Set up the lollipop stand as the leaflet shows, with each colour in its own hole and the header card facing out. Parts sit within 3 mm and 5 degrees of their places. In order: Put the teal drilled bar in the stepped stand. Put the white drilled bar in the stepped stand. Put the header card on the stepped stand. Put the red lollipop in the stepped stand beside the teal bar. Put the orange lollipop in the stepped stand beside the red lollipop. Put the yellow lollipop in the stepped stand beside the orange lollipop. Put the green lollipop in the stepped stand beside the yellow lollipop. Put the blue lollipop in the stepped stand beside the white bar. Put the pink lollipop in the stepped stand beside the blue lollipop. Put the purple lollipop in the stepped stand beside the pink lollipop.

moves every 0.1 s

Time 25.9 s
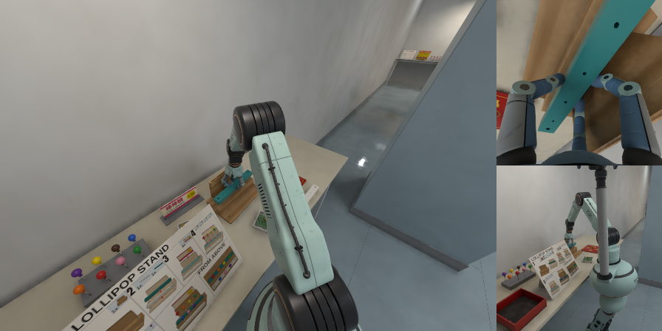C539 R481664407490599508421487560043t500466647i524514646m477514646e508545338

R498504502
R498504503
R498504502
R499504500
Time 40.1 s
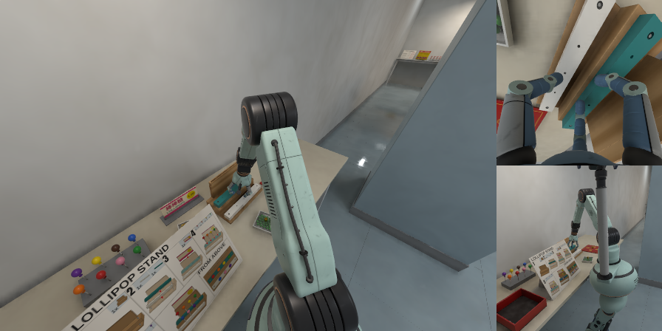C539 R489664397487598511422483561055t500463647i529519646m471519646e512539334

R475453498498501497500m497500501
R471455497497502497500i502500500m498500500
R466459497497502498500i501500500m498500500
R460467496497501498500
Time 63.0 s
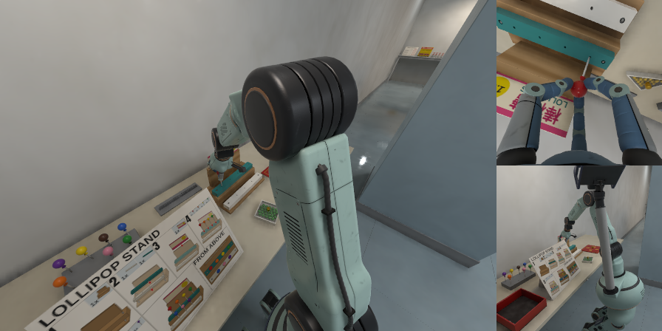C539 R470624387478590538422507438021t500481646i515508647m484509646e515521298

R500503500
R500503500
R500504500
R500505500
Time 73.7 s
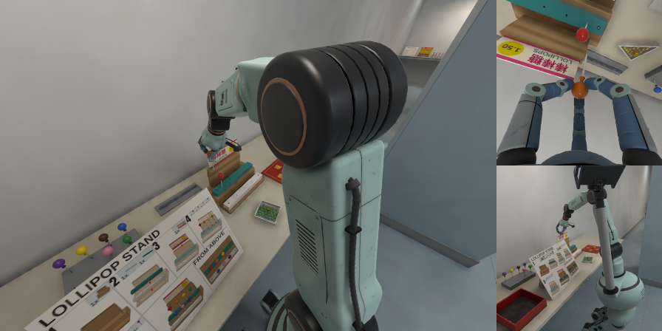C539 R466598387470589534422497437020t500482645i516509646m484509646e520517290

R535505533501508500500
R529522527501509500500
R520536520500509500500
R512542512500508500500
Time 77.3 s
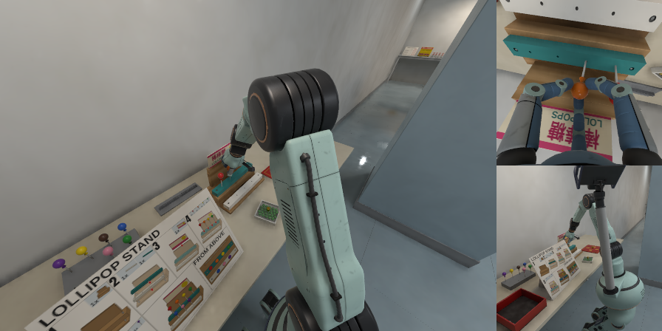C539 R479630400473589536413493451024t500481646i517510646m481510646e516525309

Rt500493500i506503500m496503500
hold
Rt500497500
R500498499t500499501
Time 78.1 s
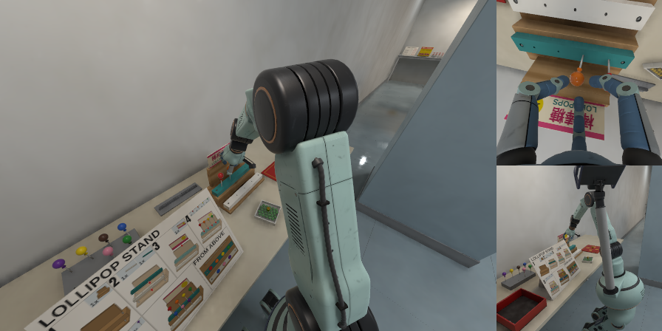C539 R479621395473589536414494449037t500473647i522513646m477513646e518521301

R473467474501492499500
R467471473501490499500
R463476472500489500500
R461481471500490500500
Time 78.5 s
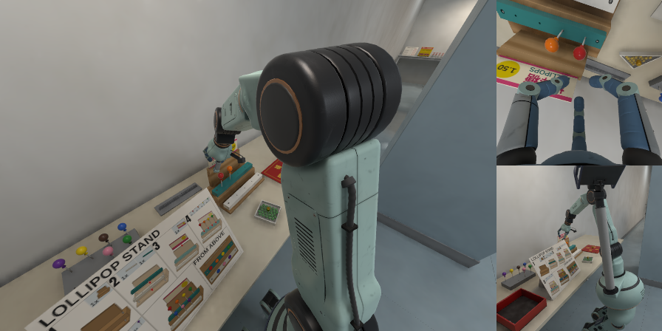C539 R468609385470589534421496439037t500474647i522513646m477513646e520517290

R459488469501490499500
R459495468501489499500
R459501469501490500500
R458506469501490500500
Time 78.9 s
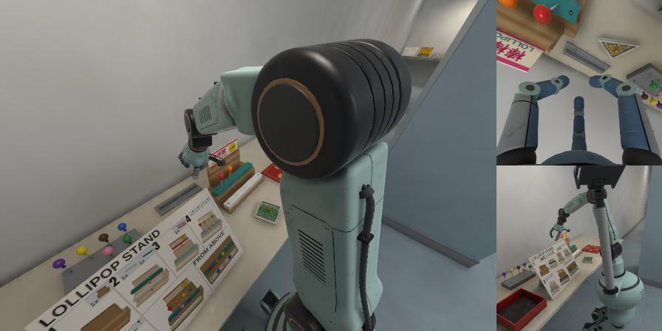C539 R450605371466589531431499428037t500474647i522513646m477513646e518516286

R459509468500490500500
R458509468500490500500
R459508469501490500500
R459509469501490500500
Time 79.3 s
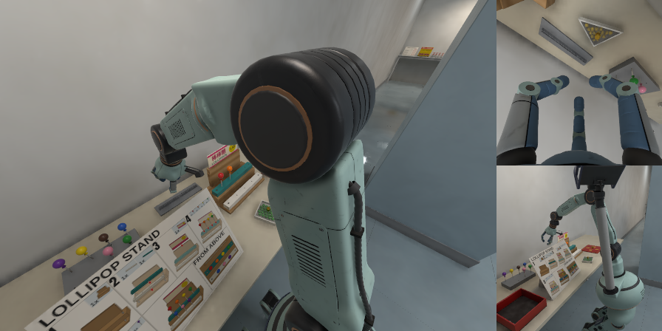C539 R429609355462589527444501417037t500474647i522513646m477513646e513518287

R458509468501490500500
R459509468501490500500
R459509468501490500500
R459509468501490499500
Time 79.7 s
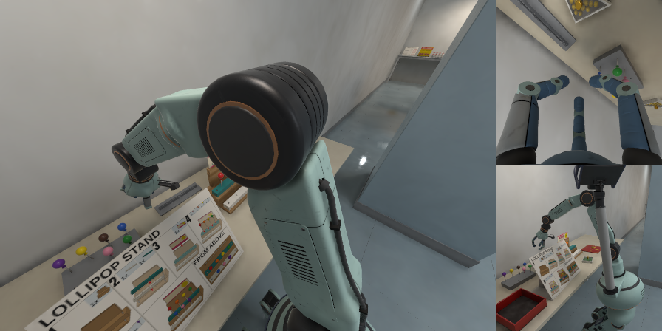C539 R411613340460589523457503410037t500474647i522513646m477513646e505521288

R458510469501490499500
R458512469500490500500
R460514469500490500500
R460516469501490500500
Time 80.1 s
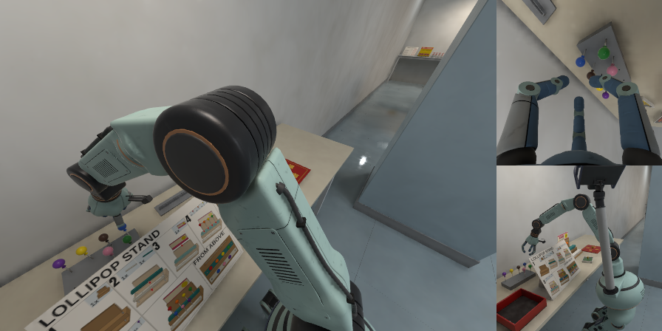C539 R392618326458589517471505405037t500474647i522513646m477513646e493526288

R461518470501490500500
R462521471501490500500
R464523473501490500500
R467523477501491500500
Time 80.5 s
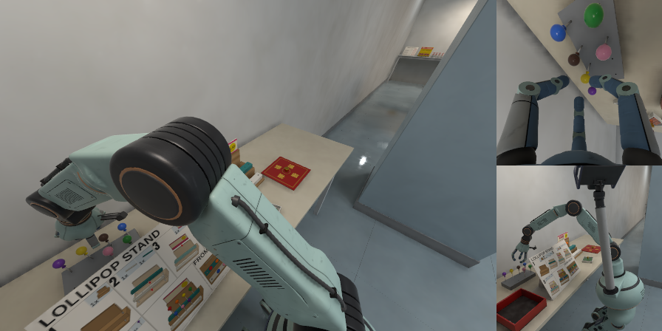C539 R377626315457589513484507402037t500474647i522513646m477513646e480535287

R475522487
R484520495500498501500
R493512500
hold
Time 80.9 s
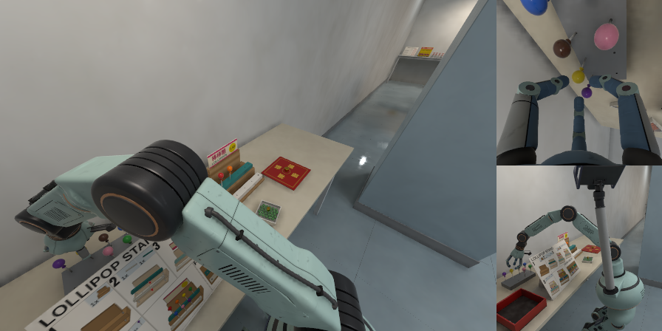C539 R368635310457589511490508401037t500474647i522513646m477513646e472542287

hold
hold
R494511502
R488521504
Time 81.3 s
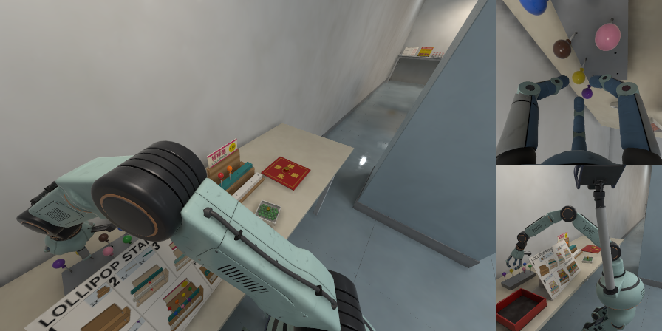C539 R367636310456589511490508401037t500474647i522513646m477513646e471544287

R488521504
R491517503500501501500
R495509501
R498503500500500500500
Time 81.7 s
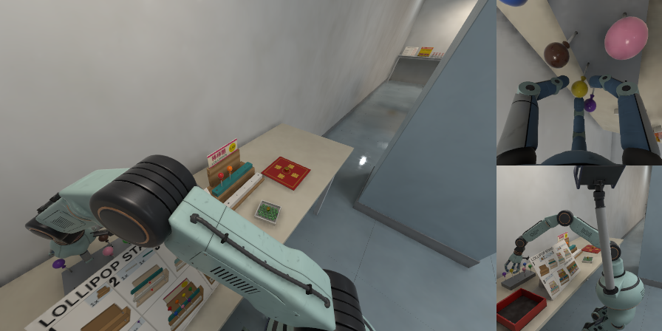C539 R363644311456589511489507401037t500474647i522513646m477513646e467550288

hold
hold
Rt500505500i497498500m504498500
hold
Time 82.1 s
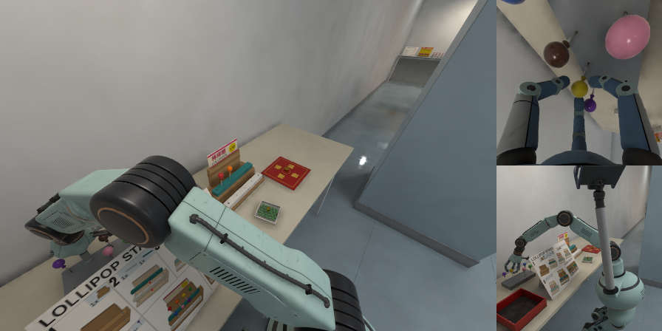C539 R362644311456589511490507401033t500476647i521513646m479512647e466550288

Rt500505500i497498500m504498500
Rt500505500i497498500m504498500
Rt500505500i497498500m504498500
Rt500505500i497498500m504498500
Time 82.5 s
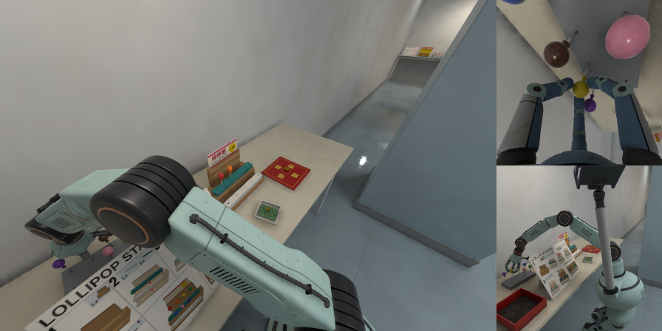C539 R362644311456589511490507401024t500481647i518511646m482510647e466550288

Rt500501500i500499500m501500500
Rt500504498i495497498m506497497
Rt500508496i490494495m511494494
Rt500511495i486492493m514492493
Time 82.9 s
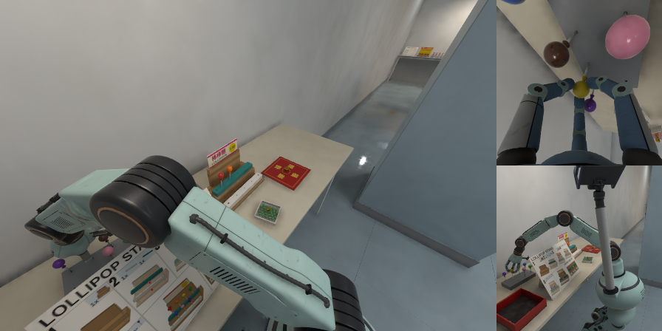C539 R362644311456589511490507401020t500483646i517510646m485509646e466550288

Rt500510495m513492493
R500499500
R500495500
R500484500
R502473501
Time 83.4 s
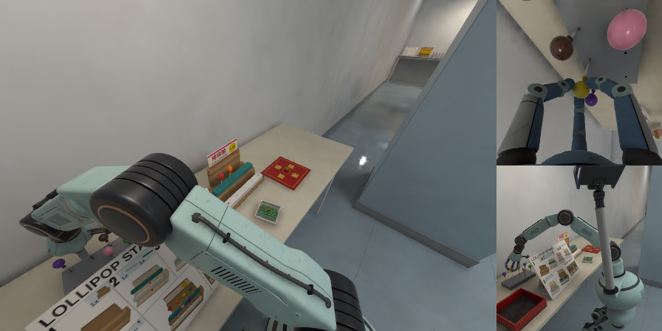C539 R363641311456589511490507401020t500484646i517510646m484509646e467548288

R512465504500502500500
R523461507500505500500
R533464511500506500500
R539470513500507500500
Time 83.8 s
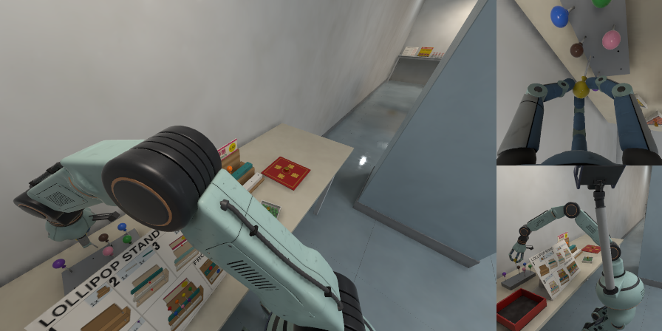C539 R374624315456589515483507402020t500484646i517510646m484509646e478537287

R542472515499508500500
R543473517499509500500
R543476519500509499500
R543479522500508499500
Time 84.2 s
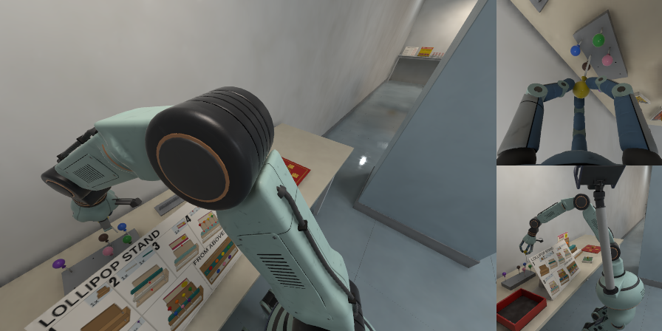C539 R393612323458589520470507405020t500484646i517510646m484509646e494525286

R542483526500508499500
R541486529500509499500
R540489532500509500500
R539492534500508500500
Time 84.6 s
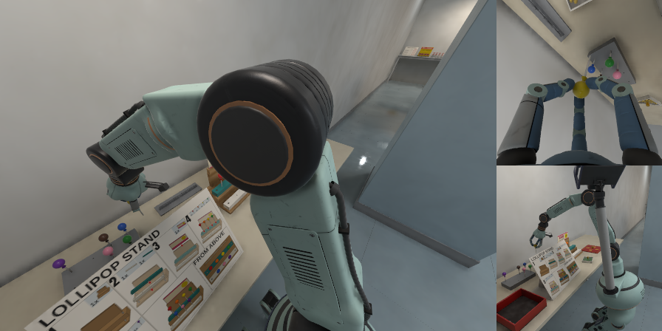C539 R411606337460588525458506409020t500484646i517510646m484509646e507519285

R538494535500508499500
R538494536500508499500
R538495537500509500500
R538495536501509500500
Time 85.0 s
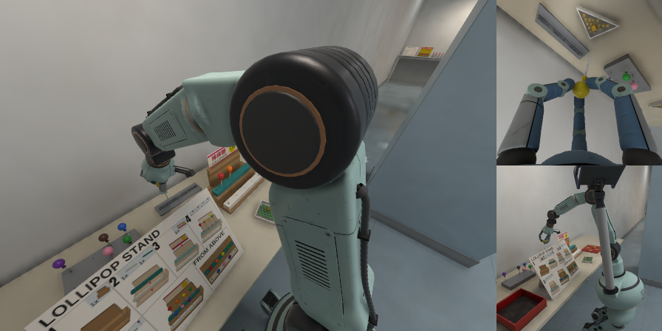C539 R428604353463588529447506415020t500484646i517510646m484509646e514517285

R538495536501508499500
R538495536500508499500
R538495536500508500500
R538495536500508500500
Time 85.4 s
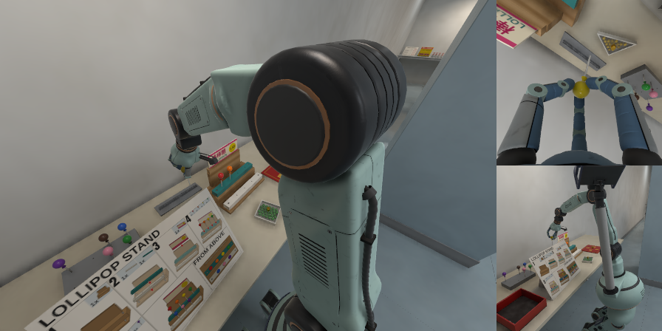C539 R445602369467588533438505422020t500484646i517510646m484509646e518516285

R538495536501509500500
R538495536501509500500
R538495536500508499500i486493493m512493494
R537495536500508499500
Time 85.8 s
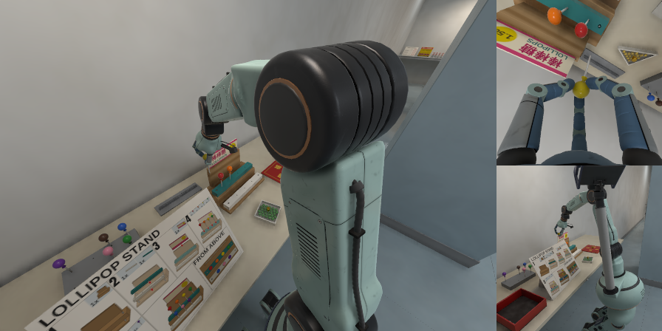C539 R462600385471588536428505430020t500484646i517510646m484509646e519517289

R537495536501508500500
R538496536501509500500
R538497536500509500500
R537502536500509500500
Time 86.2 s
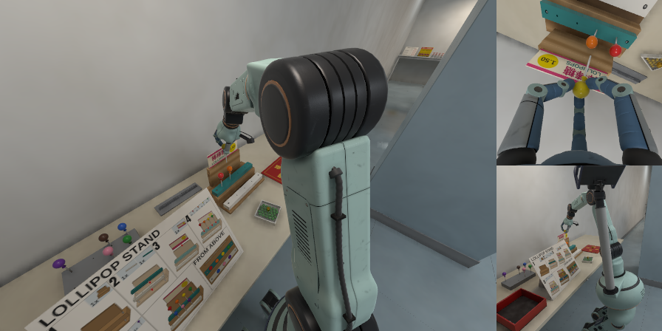C539 R479598401475588540420504440020t500484646i517510646m484509646e520518296

R529518530501509500500
R521534524501510500500
R512543517501509500500
R506543510500507500500
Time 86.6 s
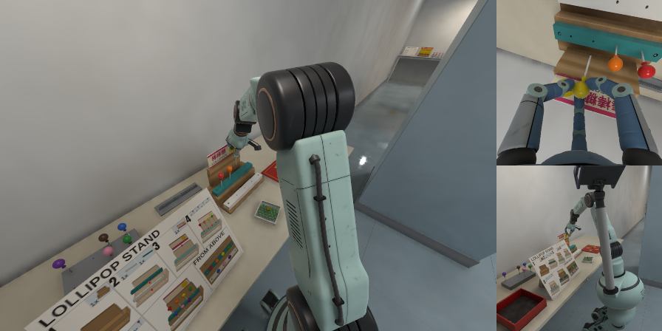C539 R487613411480588543413504451020t500484646i517510646m484509646e519523305

R502535503
R501526501
R500514500
hold
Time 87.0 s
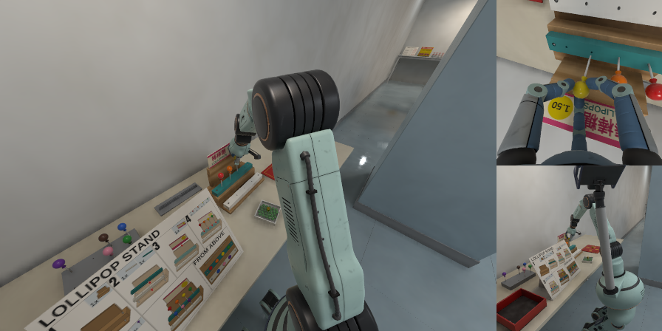C539 R487622412481588543412504453020t500484646i517510646m484509646e518526310

hold
hold
R501501500
R502503500
R502505501499500501500
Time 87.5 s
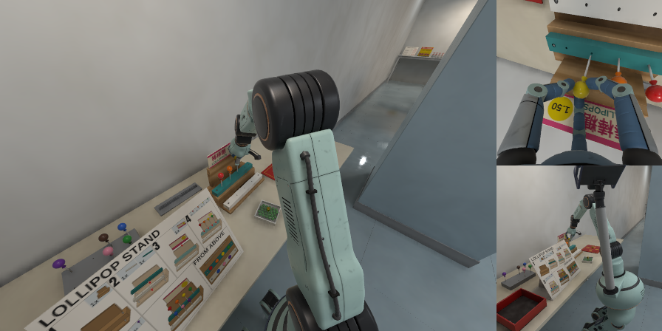C539 R488623412481588543412504453020t500484646i517510646m484509646e518526310

R502505501498500502500
R501504501
R501504500
R500504499
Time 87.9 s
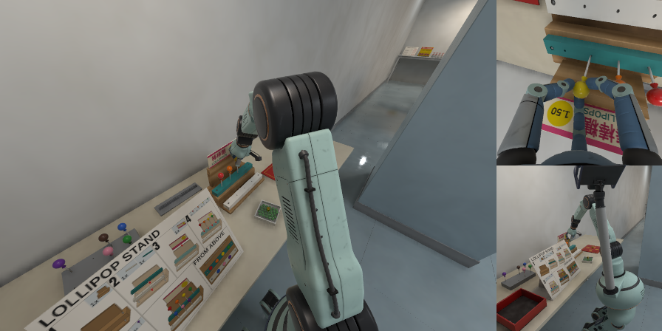C539 R488625412480589542412502453020t500484646i517510646m484509646e518527312

R500504500
R500505500
R500505500
R500505500
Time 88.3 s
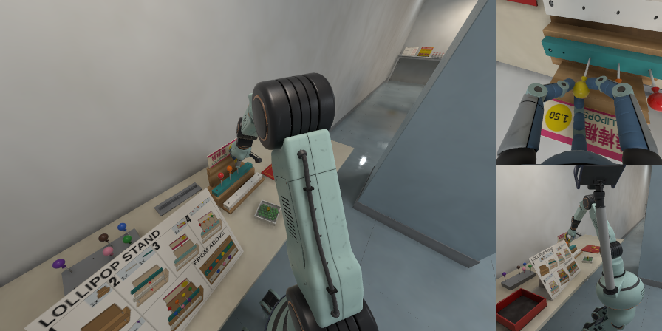C539 R488627412480589542412502453020t500484646i517510646m484509646e518527313

R501505500500500499500
R501505501
R501505501t500509496i486492493m513494494
R501504501499500500500
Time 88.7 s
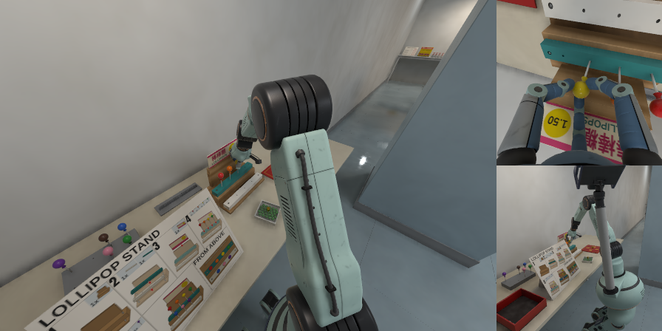C539 R489629412480589542412503453020t500484646i517510646m484509646e518528314

R501503500
hold
hold
Rt500507497i490493495m510496496
Rt500502499i496498499m503499499
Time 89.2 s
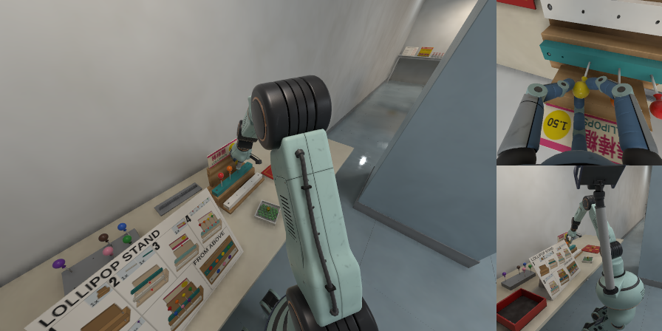C539 R489630412480589541412502453021t500483646i517510646m484509646e518528314

Rt500499500i501501500m499500500
Rt500497500i503502500m497501500
Rt500495500i504502500m496502500
Rt500492500i506503500m494504500
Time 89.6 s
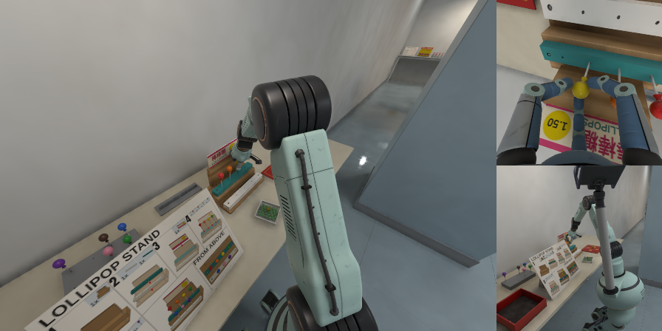C539 R489630412480589541412502453029t500479646i520513646m480511646e518528314

Ri503501500m496503500
hold
R500498499
R502488495
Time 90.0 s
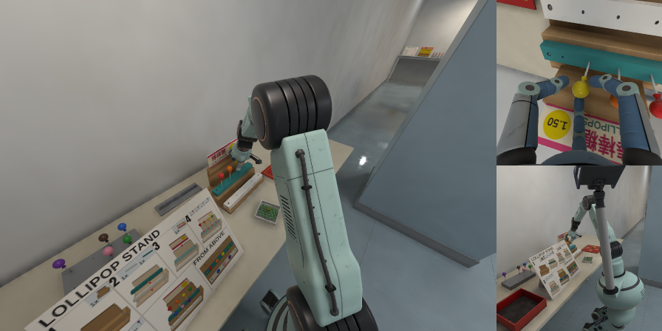C539 R489629412480589541412502453037t500474646i523513646m477513646e518528314

R504476490
R502463489500498500500
R497453490500496499500
R489452490500495499500
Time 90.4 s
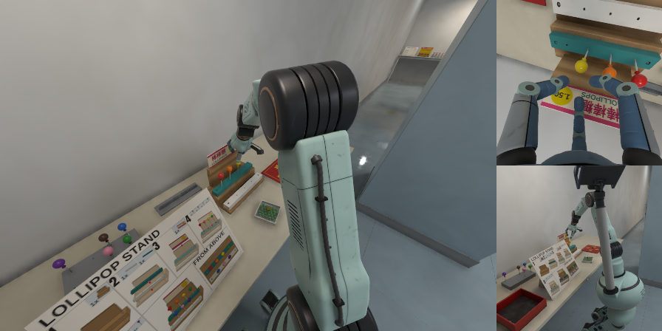C539 R488612407479589541414503449037t500474646i523513646m477513646e520522305

R481458488500493500500
R471475481500492500500
R462492473500493499500
R459503469500493499500
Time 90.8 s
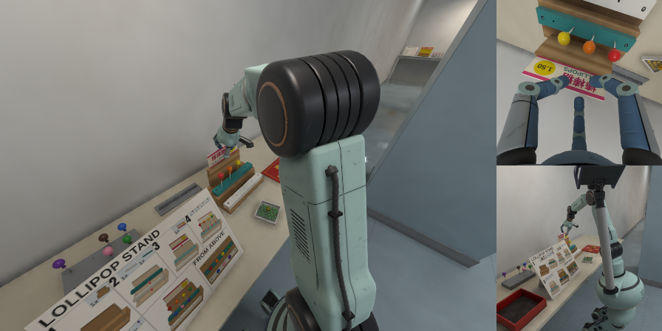C539 R475603397476589539420504441037t500474646i523513646m477513646e519519297

R459507469500493500500
R459509469500493500500
R459508468500493500500
R459508468499493500500
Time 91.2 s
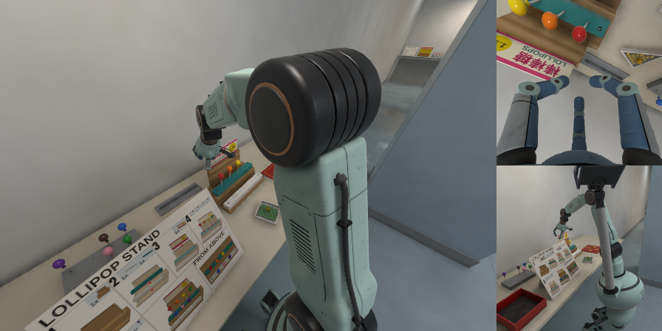C539 R456606383473589536426505432037t500474646i523513646m477513646e517518292

R459508468499493500500
R460509469500494500500
R459509468500493500500
R459509468500493500500
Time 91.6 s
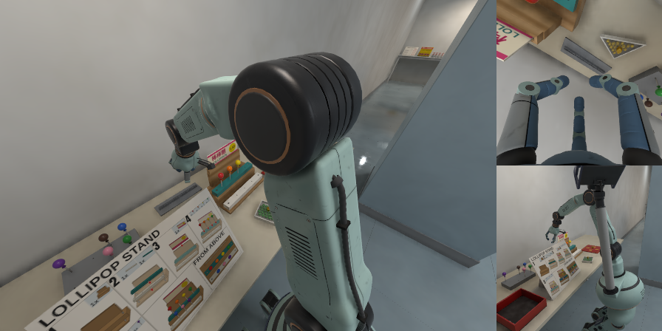C539 R439610369470589534433506426037t500474646i523513646m477513646e513519291

R458508469500493500500
R458508469500493500500
R460509468499493500500
R462510467499493500500
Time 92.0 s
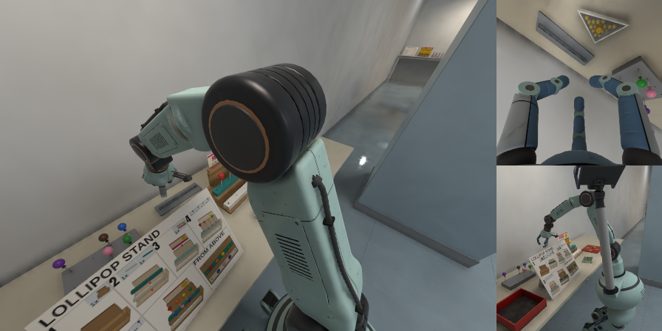C539 R422613356468590531440507420037t500474646i523513646m477513646e506521291

R465511465500493500500
R469513461500493500500
R473516457500493500500
R479519455500493500500
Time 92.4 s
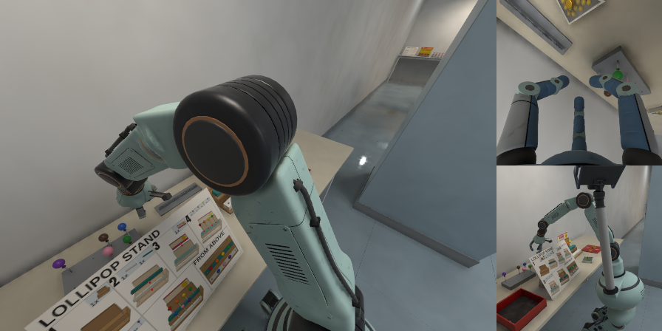C539 R407620337466590528450508414037t500474646i523513646m477513646e500523289

R485520456500493500500
R487522457499494500500
R488522463499494500500
R489523478
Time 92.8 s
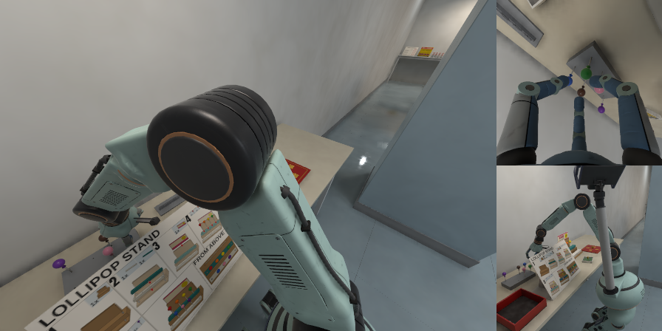C539 R402629321464590525457508410037t500474646i523513646m477513646e495525286

R491521492
R495513499
R499504500
hold
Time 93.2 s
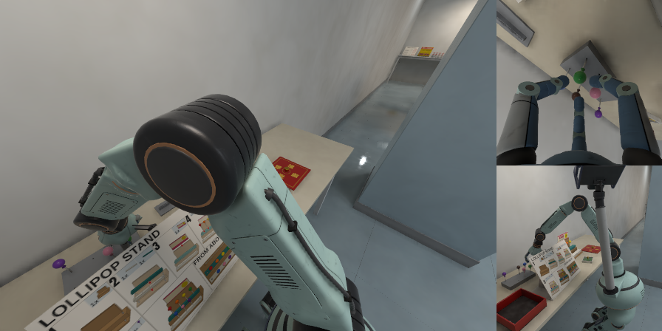C539 R400635319464590524458507409037t500474646i523513646m477513646e491527286

hold
R497507502500499500500
R493514504
R491517505
